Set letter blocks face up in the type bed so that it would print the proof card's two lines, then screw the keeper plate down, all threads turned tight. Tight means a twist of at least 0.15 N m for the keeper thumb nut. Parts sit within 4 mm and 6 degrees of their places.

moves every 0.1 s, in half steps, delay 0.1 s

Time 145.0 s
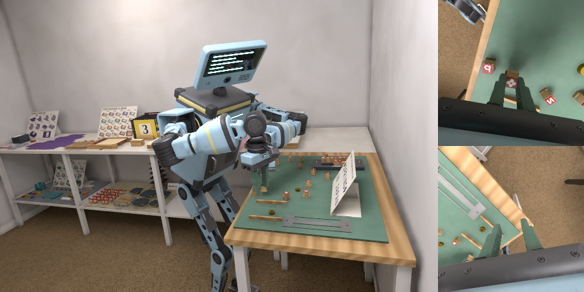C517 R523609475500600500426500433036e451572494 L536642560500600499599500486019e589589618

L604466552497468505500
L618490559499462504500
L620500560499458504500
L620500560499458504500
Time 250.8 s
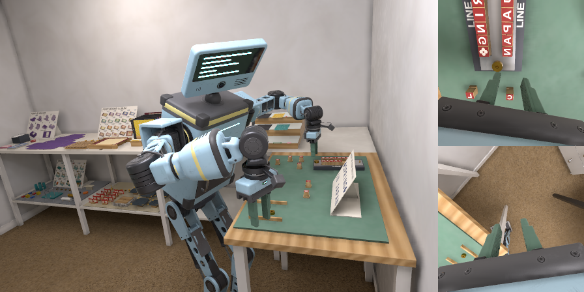C517 R517609426500600500427500432036e444572444 L605637616500600500458500409038e579575686

L426500395500452500500
L426500393500452500500
L426500393500452502500e569554390
L428500392500452502500
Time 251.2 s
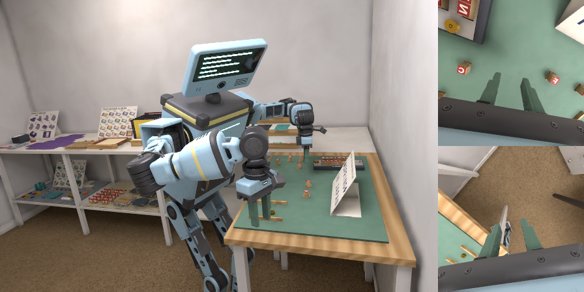C517 R517609426500600500427500432036e444572444 L588637592500600500492500400038e594588666

L426500393500452500500
L426500393498452500500
L426502393499452502500e525520353
L426500393500452502500e514500352
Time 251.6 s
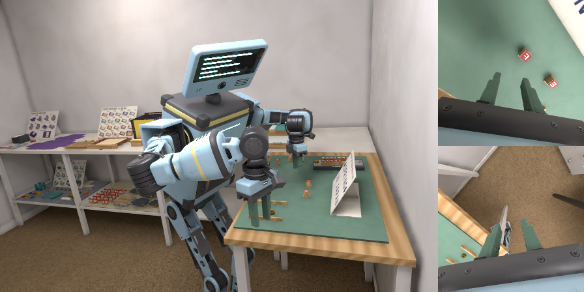C517 R517609426500600500427500432036e445573444 L572637569500600500528500404038e602596634

L426498393500452500500e504486353
L426502393500452500500e491486358
L426504393498452500500e478480365
L428508394498452500500e464490373
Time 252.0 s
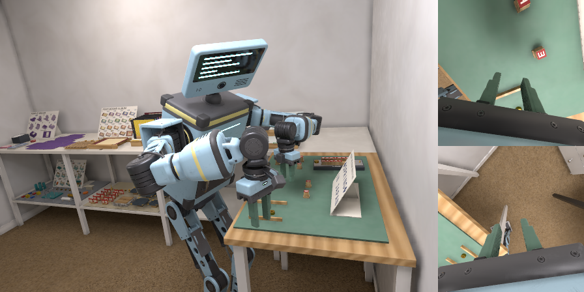C517 R517609426500600500427500432036e444572444 L556637545500600501560501420038e600593602

L429520396498452500500e452508382
L432530402498456500500
L445528419498464500500
L461522442499474502500
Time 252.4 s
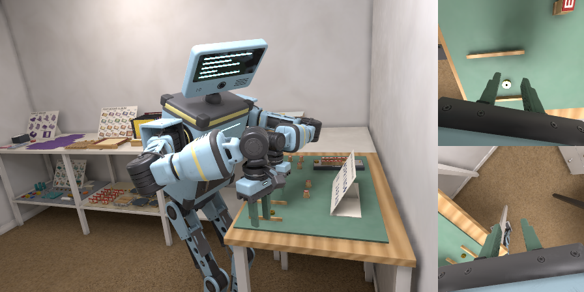C517 R517609426500600500427500432036e444573444 L540641523501600500583500445038e589595579

L480512468498486500500
hold
L500500500
hold
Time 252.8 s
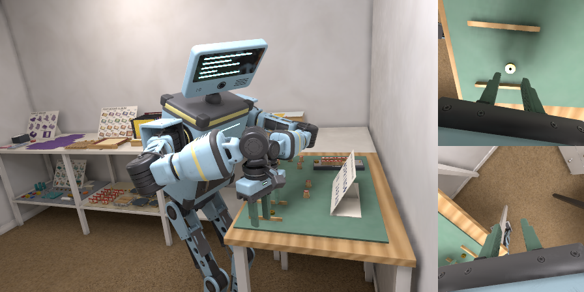C517 R517609426500600500427500432036e444573444 L536644517501600500588499453038e586596576

L500502500500502502500
L500514502500518502500
L501528506500532500500
L500544506500530500500
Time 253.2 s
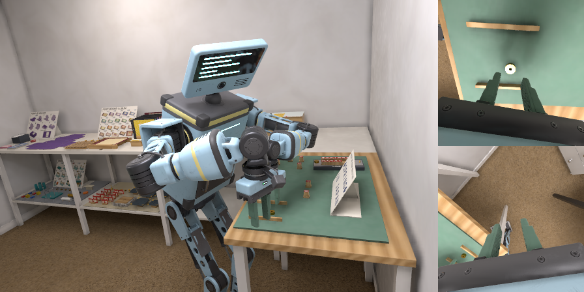C517 R517609426500600500427500432036e444573444 L536646518500600500583500445038e586597576

L499552502500520500500
L500548502500510500500
L500536500500504500463
L502520500
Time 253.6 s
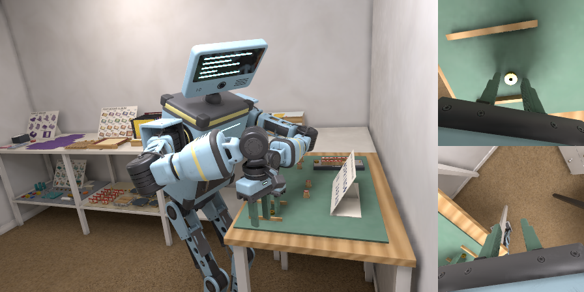C517 R517609426500600500427500432036e444573444 L536656519500600501575500434038e586602578

L500506500
hold
L499504502500500500500
hold
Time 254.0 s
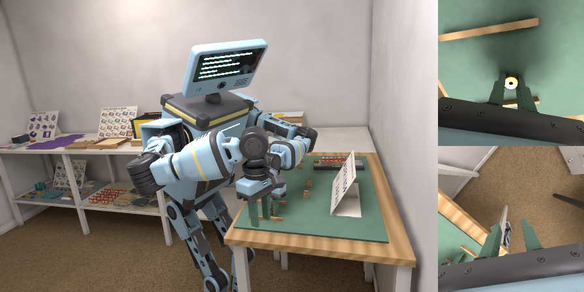C517 R517609426500600500427500432036e444573444 L537657518500600500575500434020e586602578

hold
L499466502
L501428504500496500500
L520404514500480500500
L541408531500460500500
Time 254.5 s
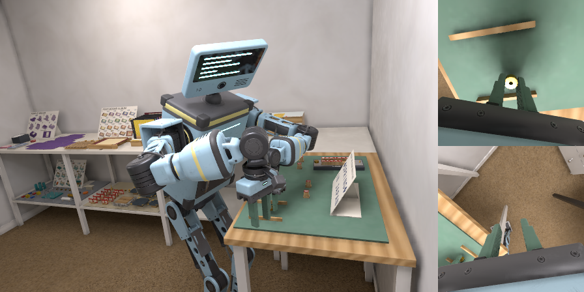C517 R517609426500600500427500432036e444573444 L537647519500600500577500436020e588596578

L569440553500430500500
L594478571502404501500
L604498579502394501500
L604498579500394500500
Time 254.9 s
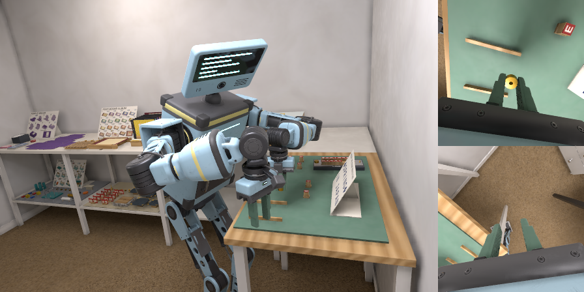C517 R517609426500600500427500432036e444573444 L554636532500600500600500490020e599594597

L604498577500394500500
L604500577502392500500
L604498579502392500500
L604498579500394500500e503486611
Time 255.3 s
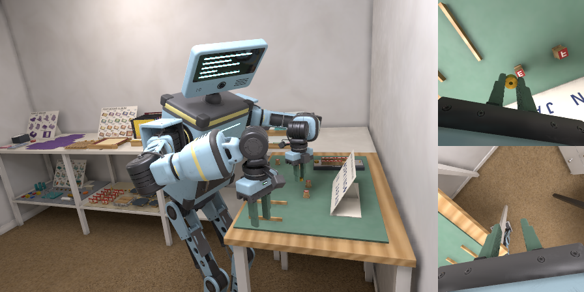C517 R517609426500600500427500432036e444573444 L577636549500600500575500566020e603594623

L604498579500394500500e497482604
L604498579500392502500e491484595
L604498577500394502500
L606498578502392500500
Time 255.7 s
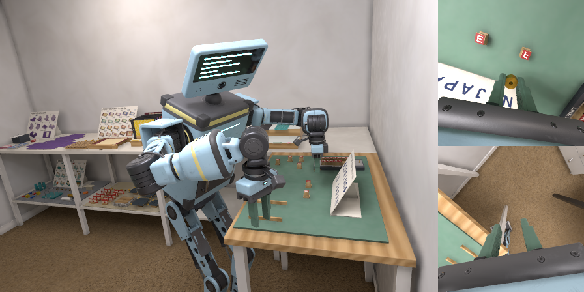C517 R517609426500600500427500432036e444573444 L600635566499600500503500600020e602591645

L606500578502392500500
L604500577500394500500
L604500577500394500500
L604502577500394500500
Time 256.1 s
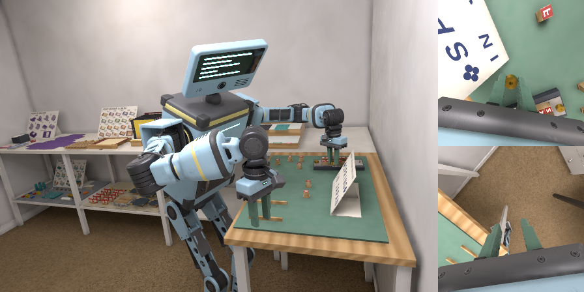C517 R517609426500600500427500432036e444573444 L623635583499600500429500570020e598588657

L604504577502394500500e493486520
L606506578502392500500
L604506577500394500500
L599510574500400498500
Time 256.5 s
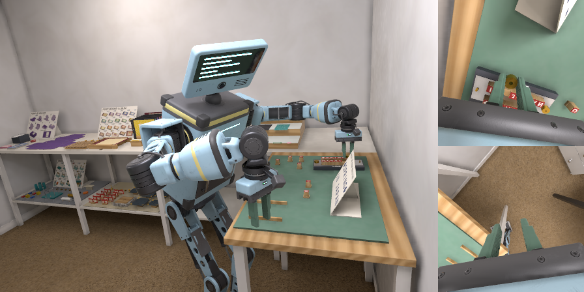C517 R517609426500600500427500432036e444573444 L646636601499600500400499496020e597587659

L581512560501418498500
L558514541502442500500
L532510519500468500500
L512504505500488498500
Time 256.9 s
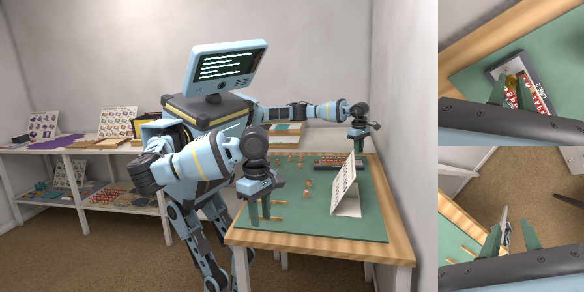C517 R517609426500600500427500432036e444573444 L662639613499600500417499444020e599588656

L502500501
L500500500
hold
hold
hold
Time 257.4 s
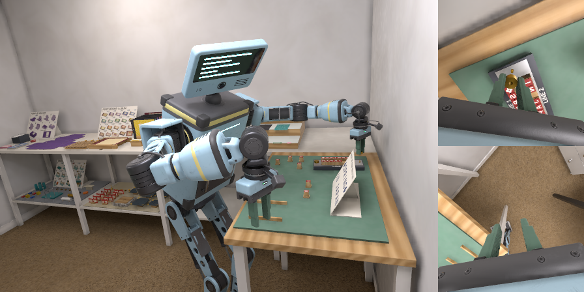C517 R517609426500600500427500432036e445573444 L663639613500600500419500442020e599588656

hold
L500498498
hold
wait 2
L498516499500496500500
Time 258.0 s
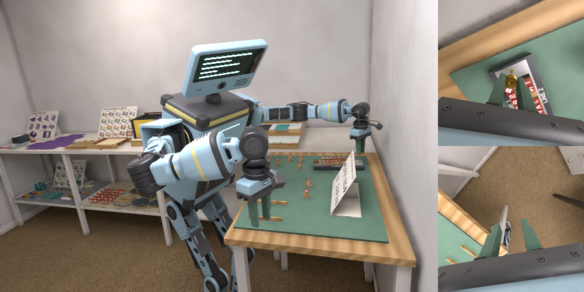C517 R517609426500600500427500432036e445573444 L663639613500600500419500442020e599588656

L496532499
L498536499500496500500
L500528500500498500500
L500520500
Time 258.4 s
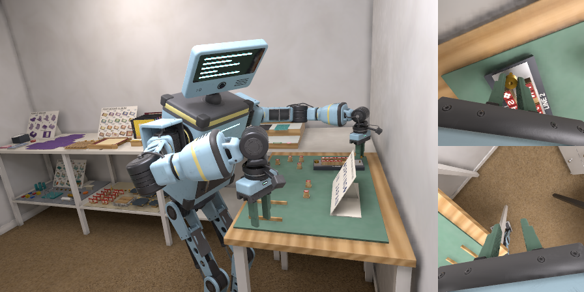C517 R517609426500600500427500432036e445573444 L662646613500600500420500440020e598590656

L500514500
L500512500
L500510500
L500510500
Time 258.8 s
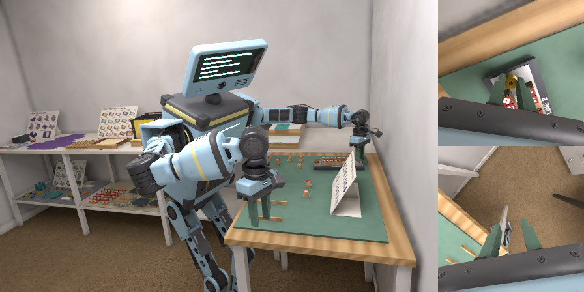C517 R517609426500600500427500432036e445573444 L662649613500600500420500440020e598591655

L500510500
L500506500
L500502500
hold
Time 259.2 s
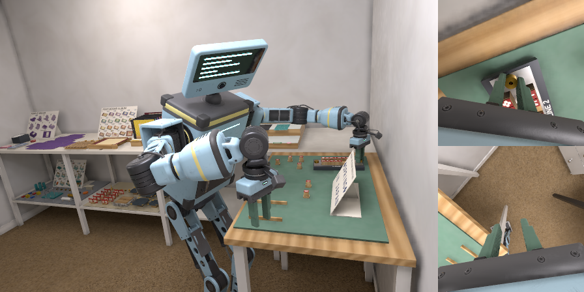C517 R517609426500600500427500432036e445573444 L662650613500600500420500440020e598591655

hold
L500500500500550500500
L500500500500600500500
L498500499500616498500
L498500500501616498500
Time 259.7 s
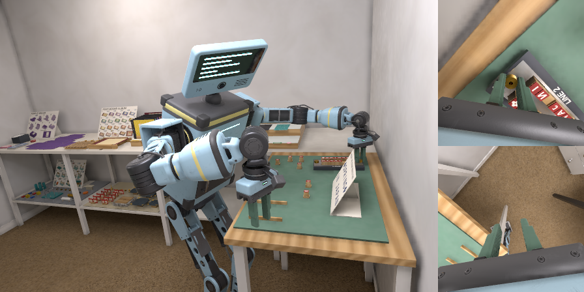C517 R517609426500600500427500432036e444573444 L662650613500600500400500494020e598591655

L498500500501616498500
L498500500501618498500
L498500500500618498500e500492502
L498500500500618498500
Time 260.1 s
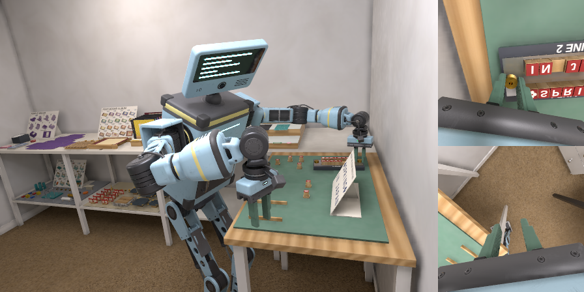C517 R517609426500600500427500432036e444572444 L662650613500600500433500574020e598590655

L498500500500618498500
L498500500500616498500
L498500500500618498500
L498500500500618498500
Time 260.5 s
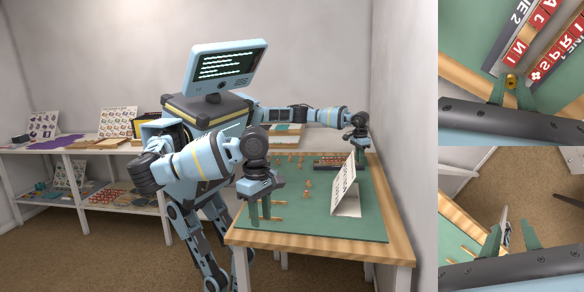C517 R517609426500600500427500432036e444572444 L662650613500600500515500599020e598590656

L498500500501616498500
L498500500501614498500
L498500500500612500500
L500500500500610500500
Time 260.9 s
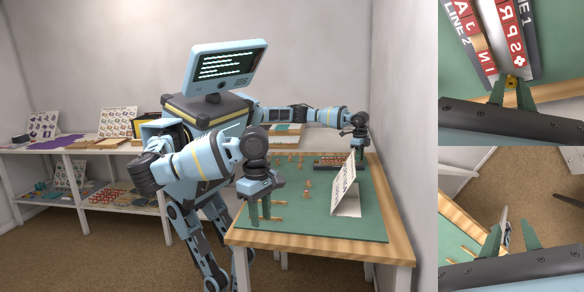C517 R517609426500600500427500432036e444572444 L662650613500600500585500552020e598590656

L500500500502610500500
L500500500501612498500e502492501
L500500500500614498500
L500500500500612498500
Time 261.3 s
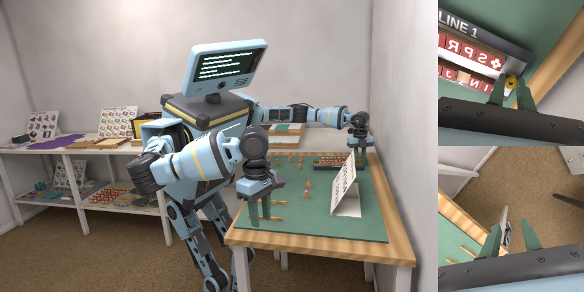C517 R517609426500600500427500432036e445573444 L662650613500600500596500471020e598589656

L500500500500612498500
L500500500500616498500
L500502500500618498500
L500502498500616498500
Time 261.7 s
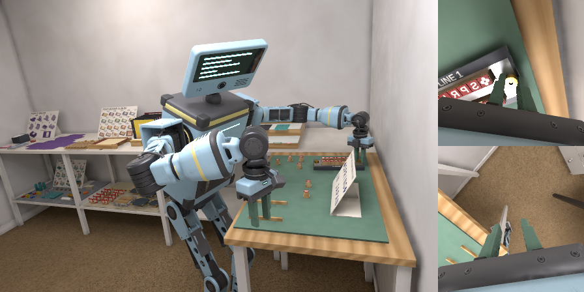C517 R517609426500600500427500432036e444573444 L662650613499600500539500408020e598589655

L500502498500616498500
L500502498500618498500
L500502500500588498500
L500500500500540498500
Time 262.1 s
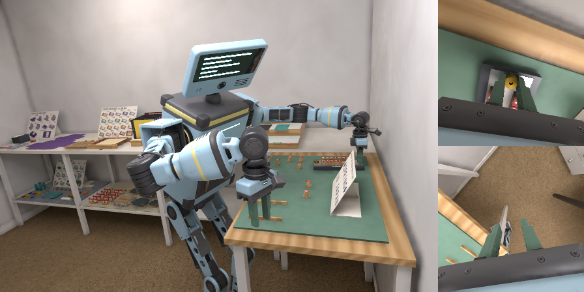C517 R517609426500600500427500432036e444573444 L662650613500600500462500408020e599589655

hold
hold
L500502500500500500510
L500502500500500500506
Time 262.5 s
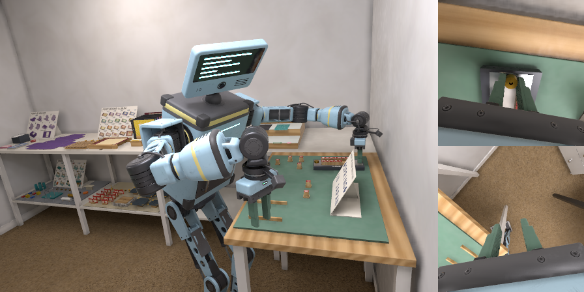C517 R517609426500600500427500432036e444573444 L662650613500600500458500409025e599589655

hold
hold
L500498500500488500500
L500498500500448500500
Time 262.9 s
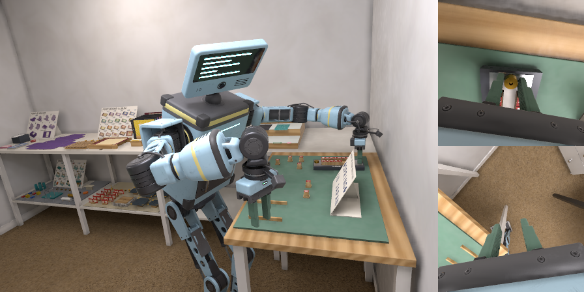C517 R517609426500600500427500432036e444573444 L662651613500600500461500408026e598589655

L500498500500408500500e500494502
L500500500500392500500
L500500500498388500500
L498500500498388500500
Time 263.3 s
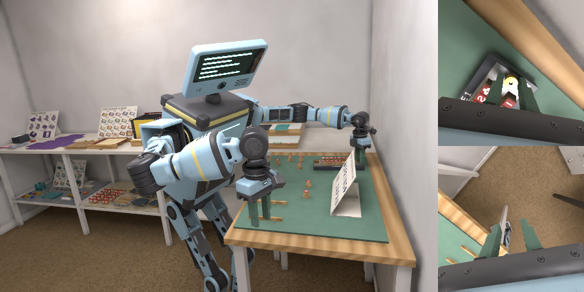C517 R517609426500600500427500432036e445573444 L662650613500600500535500406026e598588656

L498498500500388500500
L500500500500388502500
L500500500499384502500
L500500500498382500500
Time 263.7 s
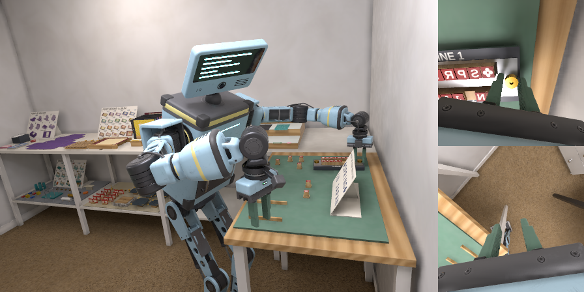C517 R517609426500600500427500432036e445573444 L662650613500600500594500465026e598589656

L500500500500382500500
L500500500500382502500
L500500500500384502500e501496498
L500500500500382500500
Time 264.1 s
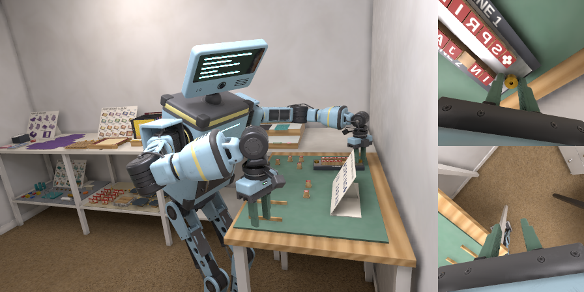C517 R517609426500600500427500432036e445573444 L662650613500600500586500551026e598589656

L500500500500382500500
L500500500500382500500
L500500500500384500500
L500500500498382500500
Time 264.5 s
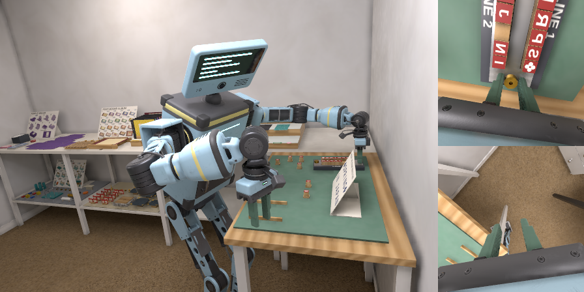C517 R517609426500600500427500432036e445573444 L662650613500600501513499599026e598590656

L500500500499384502500
L500500500500382502500
L500500498500382500500
L500500500500384500500
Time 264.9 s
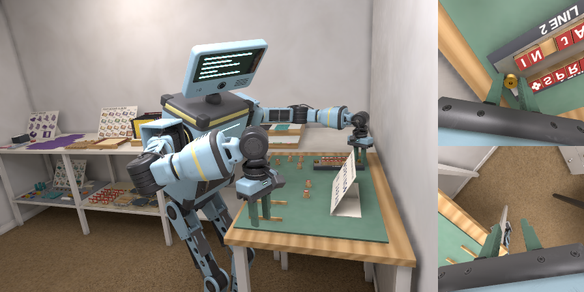C517 R517609426500600500427500432036e445573444 L662650613500600500431500573026e598591656

L500500502500382500500e500496500
L500500500499382502500
L500500500498382500500
L500502500500382502500
